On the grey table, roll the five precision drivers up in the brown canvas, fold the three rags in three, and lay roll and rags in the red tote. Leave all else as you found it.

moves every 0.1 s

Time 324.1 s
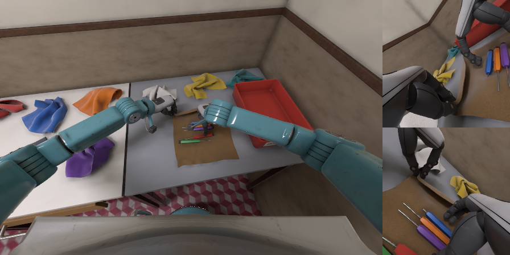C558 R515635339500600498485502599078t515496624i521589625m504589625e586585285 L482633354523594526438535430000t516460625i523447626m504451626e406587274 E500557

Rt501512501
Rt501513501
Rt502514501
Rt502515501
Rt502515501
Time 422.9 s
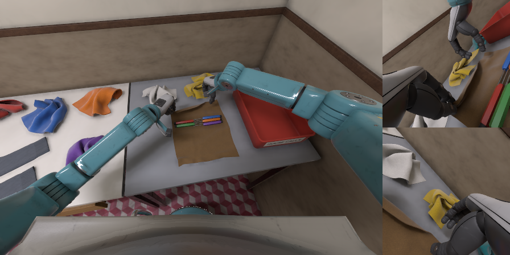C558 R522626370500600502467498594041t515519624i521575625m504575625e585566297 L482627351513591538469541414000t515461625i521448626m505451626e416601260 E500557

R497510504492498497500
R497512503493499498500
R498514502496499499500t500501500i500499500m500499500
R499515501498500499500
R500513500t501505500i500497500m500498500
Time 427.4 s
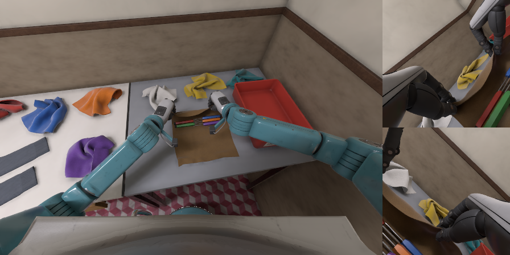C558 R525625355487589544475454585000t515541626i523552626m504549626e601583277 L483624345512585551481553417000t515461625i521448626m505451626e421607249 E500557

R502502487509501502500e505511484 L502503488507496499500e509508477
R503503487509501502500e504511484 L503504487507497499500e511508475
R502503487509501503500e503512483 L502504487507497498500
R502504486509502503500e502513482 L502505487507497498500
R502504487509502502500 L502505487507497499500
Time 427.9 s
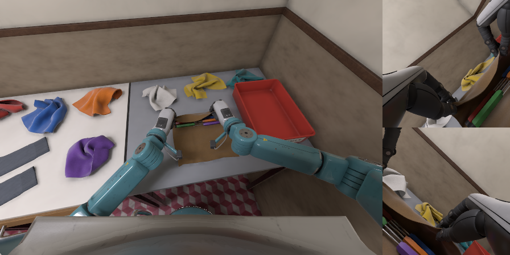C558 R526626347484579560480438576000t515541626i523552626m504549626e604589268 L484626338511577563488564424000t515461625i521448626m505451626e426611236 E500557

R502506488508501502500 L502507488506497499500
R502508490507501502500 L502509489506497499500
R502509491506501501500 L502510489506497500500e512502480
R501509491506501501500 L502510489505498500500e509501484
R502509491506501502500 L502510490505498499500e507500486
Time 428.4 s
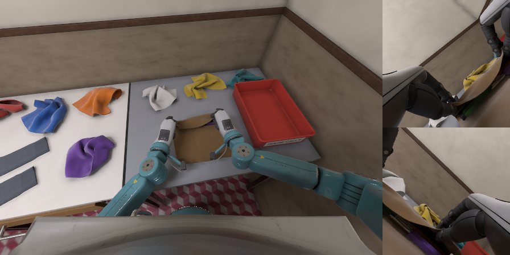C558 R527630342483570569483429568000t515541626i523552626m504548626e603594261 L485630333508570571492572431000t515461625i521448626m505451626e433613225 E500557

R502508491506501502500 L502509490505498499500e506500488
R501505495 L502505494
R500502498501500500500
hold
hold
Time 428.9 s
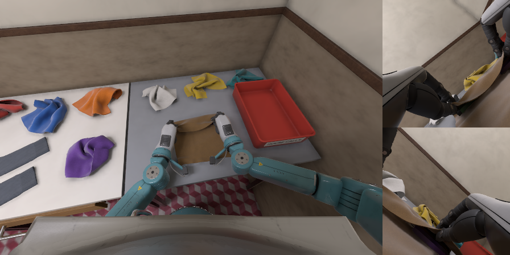C558 R528631340483567572485426565000t515541626i523552626m504548626e603596258 L485632331508567574493574433000t515461625i521448626m505451626e435613222 E500557

R499500502 L499499502
R499499505 L499499505e495500509
R499499506 L498500507e492499512
R499500505 L498500506t501487496m500504498e493499511
Rt501513496i497492497m501498498 L499499503t501491496i500507497m500501498e496500506
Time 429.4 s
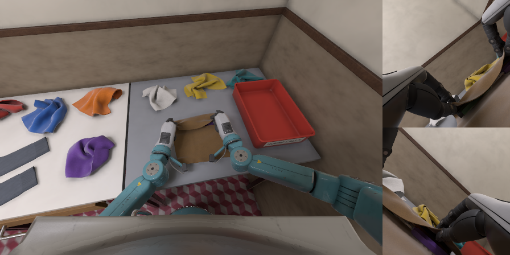C558 R527631343483567572484426565000t515541626i523552626m504548626e602596259 L485632333508567574493574433000t515461625i521448626m505451626e432613226 E500557

R500499501t501508497i498495498m501499499 L500499501t500494498i500503499m499499499
R500497500t500498498i499503499m500507499 L500498500t500503499i500494500m500491499
R500497499t501502499i499499500m500501500 L500497499t500499499i500498499m500496500
R501498498t501497498i499504499m500507500 L500498497t500505499i500493499m500491500
R501499496t501498499i499502499m500504500 L500498496t500502500i500497499m500498500
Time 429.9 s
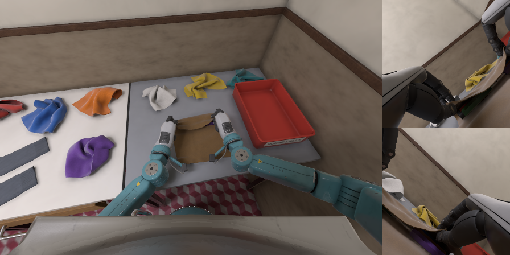C558 R527630342483567572485426565000t514539624i521554626m504554625e602596259 L485630332508567574493574433005t515463624i521443625m504443625e432612226 E500557

R501499493t501492498i500511499m500508500 L500499493t500507500i500493500m500493500
R502500490t501497500i500504499m500502500 L500500490t500503500i500497500m500498500
R503500487t500493500i500506500m500506500 L500500488t500507500i500493500m500493500
R503500484t500496501 L500499487t500502500i500498500m500498500
R502499483t500493501i500506501m500508500 L501499485t500505500i500495500m500495500
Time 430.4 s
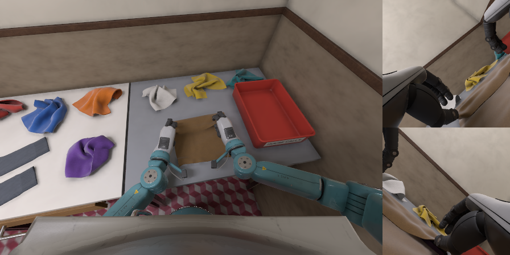C558 R529630336483567572485426565015t515532624i521562625m504562625e605596256 L485630327508567574493574433018t515470624i521436625m504436625e431612221 E500557

R503498482t500497500i500503500m500503500 L502497484t500503500i500498500m500498500
R504496482496500499500t500495500i500505500m500505500 L505495483496499501500t500504500i500496500m500496500
R503495484492500498500e511492499 L506494484492498501500
R502496491493500498500 L505496490493498500500
hold
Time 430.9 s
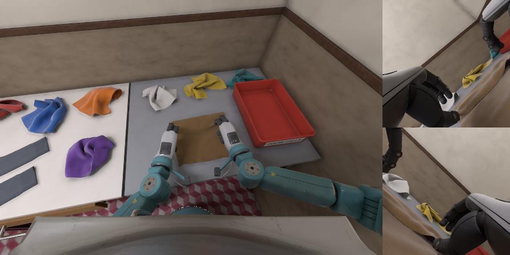C558 R530628328484573566483432571026t515527624i521568625m504568625e609593253 L487628319506573568494568427026t515473624i521432625m504432625e432611215 E500557

L500500500499500500500
R500500500
hold
B499501499
B494507489
B487518473
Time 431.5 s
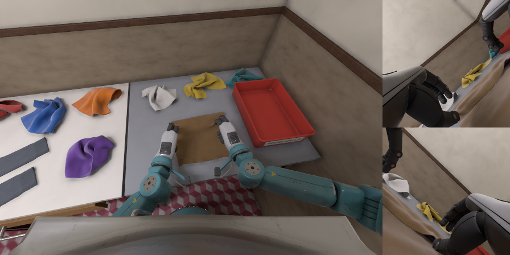C558 R530628328484573566483432571026t515526624i521568625m504568625e609593253 L487628319506573568494568427026t515474624i521432625m504432625e432611215 E500557

B481526460
B480527459
B485520470
L501501501
hold
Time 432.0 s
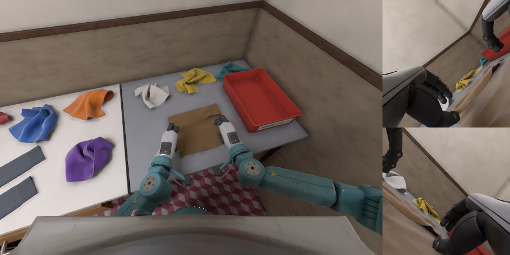C558 R530628328484573566483432571026t515526624i521568625m504568625e610593254 L487628320506573568494568427026t515474624i521432625m504432625e433611216 E500557

hold
hold
hold
hold
R500500500
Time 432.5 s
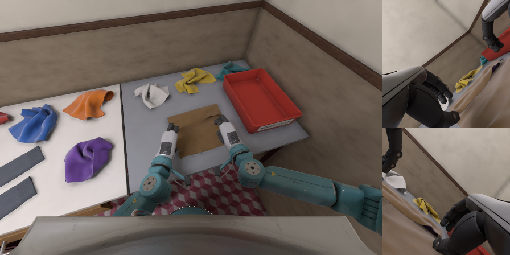C558 R530628328484573566483432571026t515526624i521568625m504568625e609593253 L487628319506573568494568427026t515474624i521432625m504432625e432611215 E500557

hold
hold
hold
R501499500497499500500t500499500 L502499499497499500500t500501500
R502499499494498499500i500501500m500501500 L504498497493497500500i500499500m500499500e503501506
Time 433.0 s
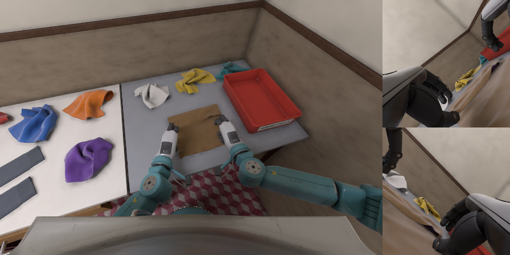C558 R530628328484575564482434573027t515526624i521568625m504568625e610593254 L487628319505575566495566425027t515474624i521432625m504432625e433612215 E500557

R503498498490497498500 L507497495490496500500e503502512
R503498497487496498500t500498500i500501500m500501500 L508498494488495500500t500502500i500499500m500498500e505503515
R503498497486496498500m500501500 L509498493485494499500m500499500e510504516
R503498496485495497500i500501500m500501500 L510498492483494499500i500499500m500499500e515504518
R504498495484495496500 L511498492483494498500e517503519
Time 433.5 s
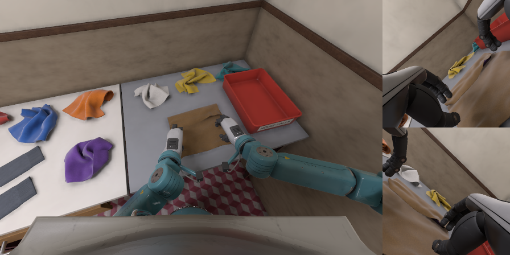C558 R532628325484589543473454585030t515524624i521569625m504569625e614586259 L492628314501589545504545411030t514476624i521431625m504431625e437613223 E500557

R505498495483496496500t500499500i500501500m500501500 L511499492483494498500t501501500i500499500m500499500e518502520
R504500494483496496500 L511500492484493497500e519501520
R504502494484496495500i500501500m500501500 L510502493484493497500i500499500e519500519
R504503494485496495500 L509503493484494497500e521499514
R504504494486496496500 L508504494486494498500e522498508
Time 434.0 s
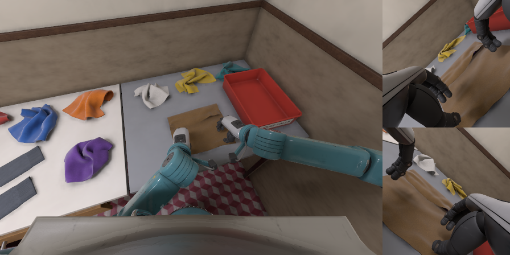C558 R534629321490598515464482592032t515523624i521570625m504570625e617577266 L497629309502598517517517403032t515476624i521430625m504430625e447613233 E500557

R503504495488497497500 L507504496489495498500e517498507
R502503497492499498500 L505503497492496498500e509498508
R501502499496500498500
R500501499498500499500
hold
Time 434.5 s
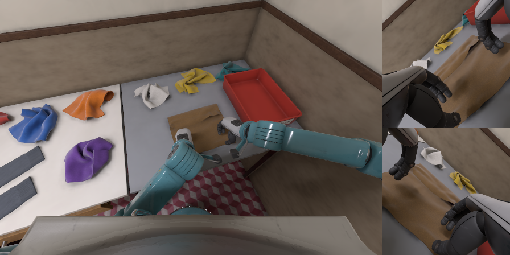C558 R535630319493600504462493592032t515523624i521570625m504571625e617574269 L499630308504600508522507403032t515476624i521430625m504430625e452613235 E500557

L500500500
hold
R499502502 L500503502499500500500e498500504
R499505504499500500500 L499505504498500500500e495500509
R498508505498500499500 L499508505498500499500e493500510
R498510506498500499500 L499510505498500499500e493500508
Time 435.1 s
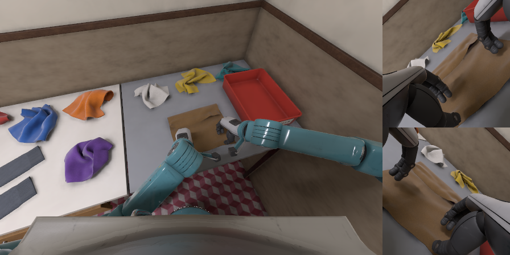C558 R535632321493600503462495592032t515523624i521570625m504571625e615575270 L499632309504600506522505403032t515476624i521430625m504430625e450613238 E500557

R498511504 L499511503498500500500e495500505
R499511501499500500500 L499511502
R500510500 L500509501
R500507500 L500507500
R500504500 L500504500
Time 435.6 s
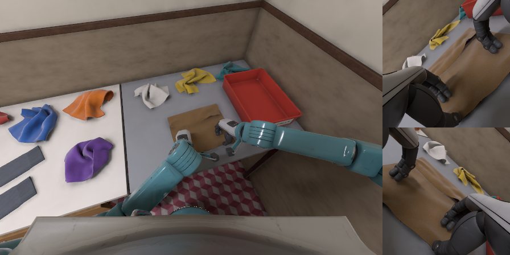C558 R534637322494600501462497592032t515523624i521570625m504571625e614577271 L498637310504600505522504402032t515476624i521430625m504430625e448613239 E500557

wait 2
Rt501499501 Lt500501501
Rt501501500i500499500m500499500 Lt500500501i500501500m500501500
Rt501503500i500498500 Lt500497500
R500504501t501502500m500498500 L500503501t500498500m500502500
Rt501502500i500499500m500499500 Lt500497500m500501500
Rt501506499i500497499m500498499 L499503502t501494499i499503500m500502500
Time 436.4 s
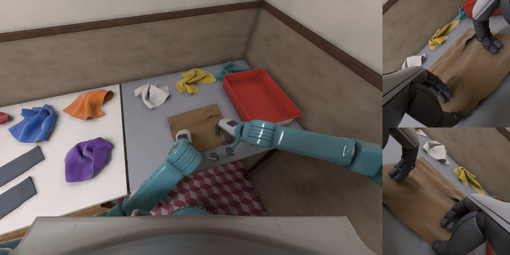C558 R534637322494600501462497592030t515524624i521569625m504569625e613577271 L499637311504600504522503402029t515475624i521431625m504431625e448613239 E500557

R500503501t501500500i501500500m501500500 Lt501500500i500499500m500501500
Rt500503500i500498500m500499500 Lt500496499i500502499m500502499
Rt500505499i500496500m500498500 Lt500502500i500501500m500501500
Rt501508499i500494499m500497500
Rt500498500i500501500m500501500 Lt500503501m500499501
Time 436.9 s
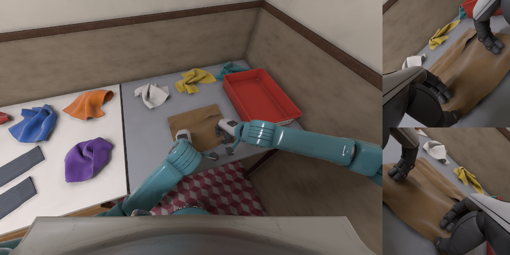C558 R534637322494600501462497592019t516531623i521563624m504566625e613577271 L498637311504600504522503402025t515473624i521433625m504433625e448613239 E500557

Rt500496502m500501501 Lt500502501i500499500m500499500
Rt499494502i500504501 Lt500497500i500501500m500502500
Rt500497501i500500501 Lt501493499i500504499m500504499
R501503500t500503499i500496499m500497499 Lt501491498i500506499m500504499
Rt500507498i500492498m500496498 L500502501t501492498i500506499m500503499
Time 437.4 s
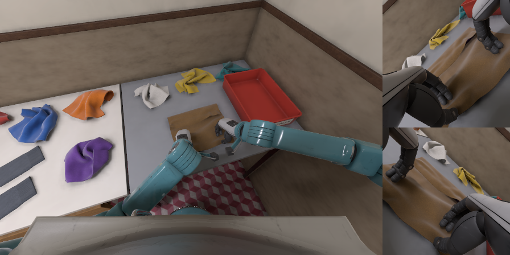C558 R534637322494600501462497592020t516530623i521565625m504567625e613577271 L498637311504600504522503402015t516466623i521437624m504436625e448613239 E500557

Rm500496499 L500502501t500495499m500502499
Lt500499500i500501500
Rt500501500i500499500 Lt499502501i500499501m500501501
Rt500501500 Lt500501501
R500501500t500503500i500499500m500499500 Li500501500m500502500
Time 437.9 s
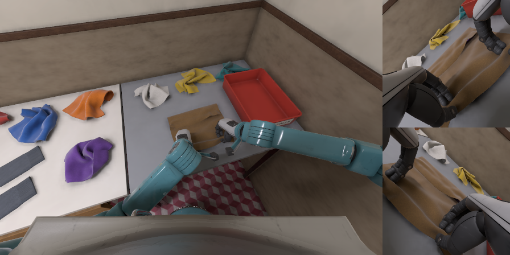C558 R534637323494600501462496592011t516536622i521560624m504563624e613577271 L498637311504600505522504402011t516464622i521438625m504438625e448613239 E500557

Ri500498500m500498500 L500501501t500498500i500503499m500502500
R499501501t500503500 Lt500496499i500504499m500503500
Rt500503500i500497500m500498500 Lt500497500
R500501501m500498500 L500501501t500499500i500501500
Li500501500
Rt500503499i500497499m500498500 Lt500498500i500502500m500501500
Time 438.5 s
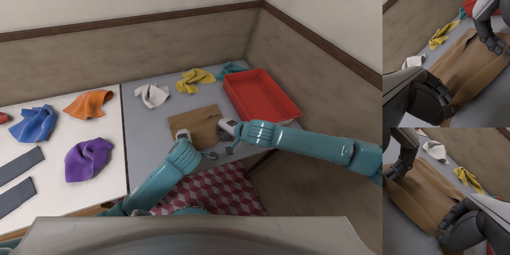C558 R534637323494600501462497592005t516539622i521557624m504561624e613577271 L498637311504600505522504402005t516461622i521442624m504441624e448613240 E500557

R500501501m500498500 L500501501m500502500
Rt500503499m500498500 Lt500496499i500503500
R499501501i499498500 L499501501t500496499m500502500
Rm500499500 Li500503499m500502500
L500501501t500496499m500502500
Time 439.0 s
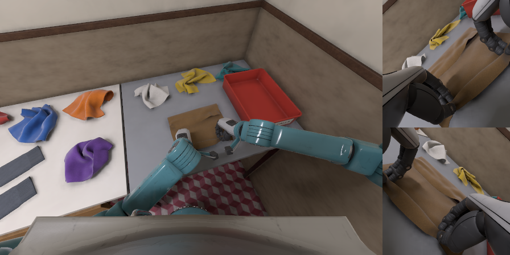C558 R534637323494600501462497592001t516540622i520555624m504558624e613577271 L498637312504600505522504402000t516459622i521444624m504444624e448613240 E500557

R500501501t500503499i500497499m500499500 L500501501i500503499
L500501501
R500501501 Lt500496499m500501500
R500501501
L500501501i499504499m500501500
R500501501
L499501501m500502500
R500501501 Lt500495499
hold
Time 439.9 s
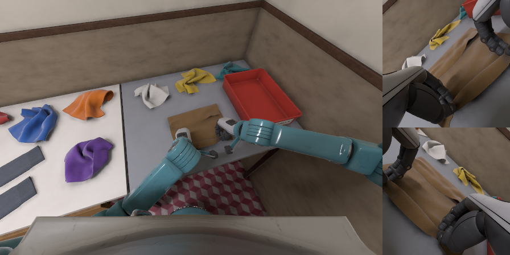C558 R533637324494600501462497592001t516540622i521555624m504557624e613577272 L498637312504600505522504402000t516459623i520444624m504446624e448612240 E500557

hold
Lt500494498i500505498m500502499
hold
R500500501 L500501500
R500497501 L500497501
R500493502 L499493502
R499490502 L499490502
R499490502 L500490502
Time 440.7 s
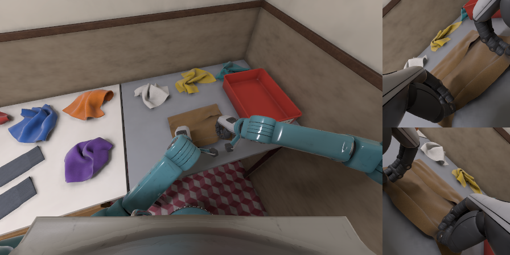C558 R533634324494600501462497592001t516540622i521555624m504557624e613576272 L498634313504600505522504402000t516458623i521444624m504446624e449612241 E500557

R499490502 L500491502
R500491502 L499491502
R500494501 L499494501
hold
hold
hold
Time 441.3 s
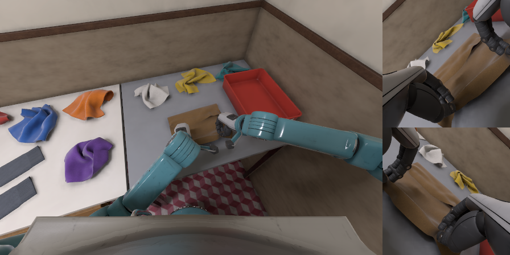C558 R533631325494600501462497592001t516540622i521555624m504557624e613575273 L497631314504600505522504402000t516458623i521444624m504446624e450612242 E500557

R499497502 L500496502
R498493505 L499493504
R498489508 L498489506
R498488509 L497487508e496497516
R497486511 L496485510e492495523
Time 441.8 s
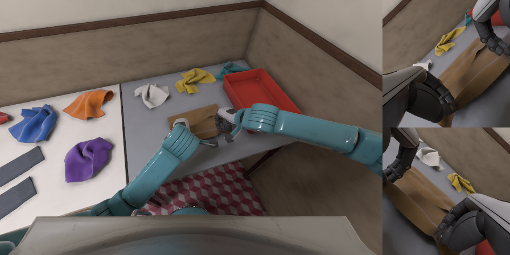C558 R532626328494600501462497592001t516540622i521555624m504557624e612573275 L496626317504600505522504402000t516458623i521444624m504446624e450611246 E500557

R496485513 L495485512e495495521
R495485514 L496485513e500495516
R495486514 L496486514
R496486515 L495486515
R495487516 L495487516
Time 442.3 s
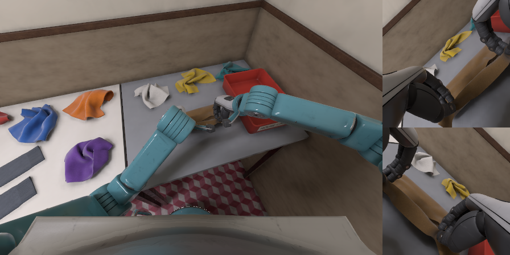C558 R530619335494600501462497592001t516540622i521555624m504557624e609570281 L494619323504600505522504402000t516458623i521444624m504446624e449608256 E500557

R495488517e493491512 L495489517
R495490518 L495491518
R494493518 L494493518e494492517
R494495518 L494495518e488491520
R494495519 L494496519e490491518
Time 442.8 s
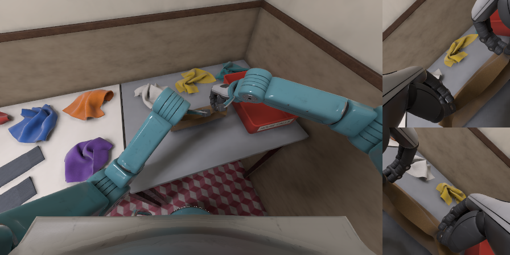C558 R527614345494600501462497592001t516541622i521555624m504557624e604567287 L491614333504600504522504402000t516458623i521444624m504446624e448605264 E500557

R495497520 L494497520
R494498520 L494498520
R494500520 L493500519
R494503520 L493503519
R494506519 L494506519e492494510
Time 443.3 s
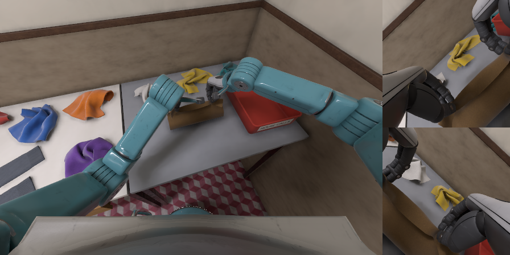C558 R523615356494600501462497592001t516541622i521555624m504557624e597566291 L488615344504600504522503402000t516458623i521444624m504446624e446601270 E500557

R494508518 L495509519e487492513
R495510517 L494510518e485491513
R495511516 L495511516e487492511
R495512515 L495512514e491494507
R496513513 L496513513
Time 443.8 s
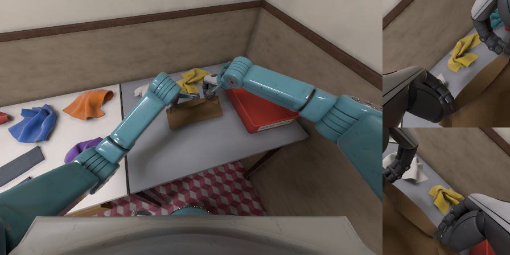C558 R521620365494600501462497592001t516541622i521555624m504557624e589568294 L485620353504600504522503402000t516458623i521444624m504446624e440597276 E500557

R497513511 L497512511
R498512508 L498510508
R498509506 L498508505
R499505503 L499505503
hold
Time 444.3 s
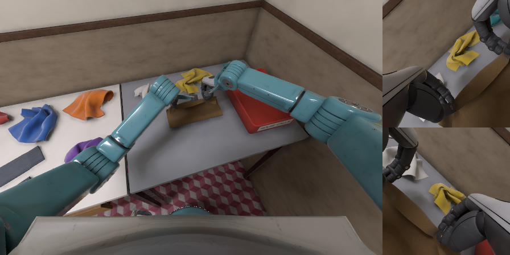C558 R520625368494600501462497592001t516541622i521555624m504557624e585569295 L484625356504600504522503402000t516458623i521444624m504446624e440597277 E500557

L500500500
hold
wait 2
R500502502499500499500 L499502502499500499500
R499504504497500499500 L499503504497500499500
R497505506496500499500 L498505507496500499500
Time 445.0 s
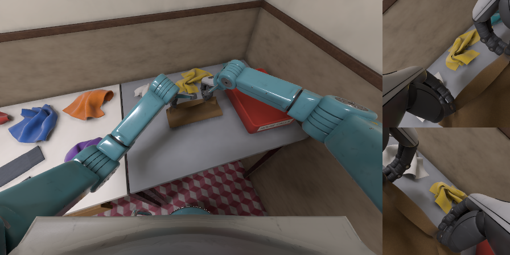C558 R519626369495600499462499592001t516541622i521555624m504557624e583569296 L484625357505600503522502402000t516458623i521444624m504446624e440596277 E500557

R498507508496500498500 L498507508496500499500
R498508508 L497509508497500499500
R498510507499500499500 L497510508498500500500
R498510506 L498510507
R498509505 L499509506
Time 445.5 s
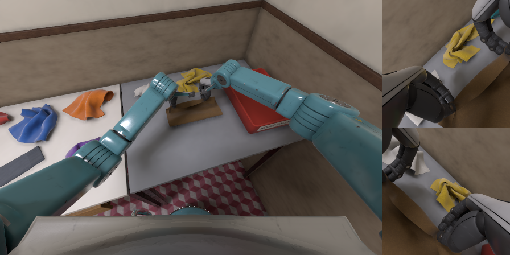C558 R518630372497600495462503592001t516541622i521555624m504557624e575569298 L483630361506600498522496402000t516458623i521444624m504446624e442594280 E500557

R499508504 L499508504
R499506503 L499506503
R499503502
R500501501
R500500500 L500500500
hold
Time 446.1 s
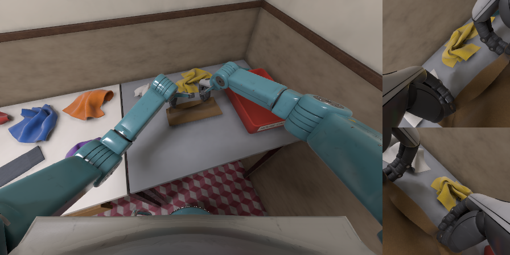C558 R518633374497600495462503592001t516541622i521555624m504557624e573570298 L482633362506600498522497402000t516458623i521444624m504446624e442594280 E500557

hold
hold
R500502502 L499502501
R499504503 L499505502
R499504502 L499505503
R500504501 L500504502i500505499
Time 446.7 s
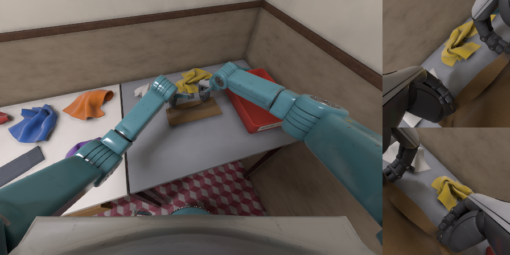C558 R518634375497600495462503592001t516541622i521555624m504557624e571570298 L482634363506600498522497402000t516458623i521444624m504446624e443594280 E500557

R500502501t500502500i500498500 Lt500497499i500503499m500501500
Ri500499500 L500501501t500503500i500499500m500497500
R499499502t500499500i500501500m500501500 L499500501t499509502i500494501m500493501
Rt500495501i500504500m500503501 L499499501t499507502i500496501m500495501
R499497501t500489502i500509501m500507501 L499497501t500511501i500492501m500492501
